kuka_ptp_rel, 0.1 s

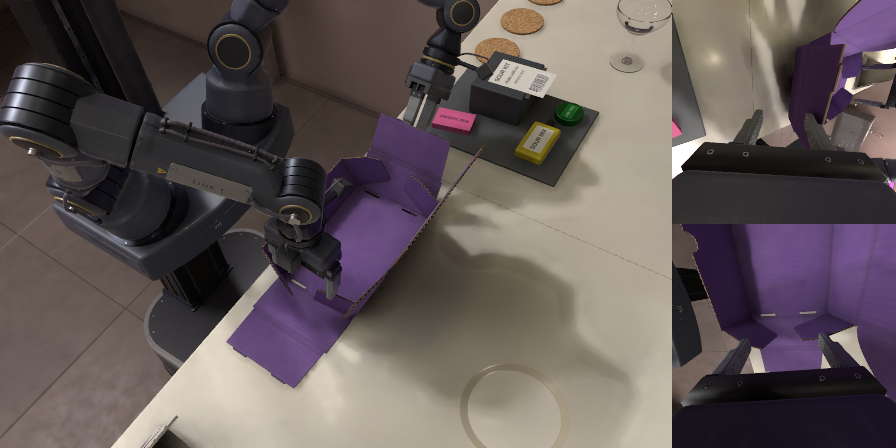R joints -10 32 7 96 -22 67 -59, 444 -130 100, -13 0 -99, 99 -4 -13, 98. L joints 28 27 7 99 21 66 -33, 432 236 93, -1 -70 -72, -2 -72 70, 60. Torso joints 494. Base. Camera 862 -508 940, -40 46 -79, 82 56 -10

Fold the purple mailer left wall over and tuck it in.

R: PTP_REL {A1 -0.08, A2 -0.60, A3 0.08, A4 0.95, A5 -0.16, A6 -0.59, A7 0.14}
R: GRIP(110.0)
L: GRIP(59.8)
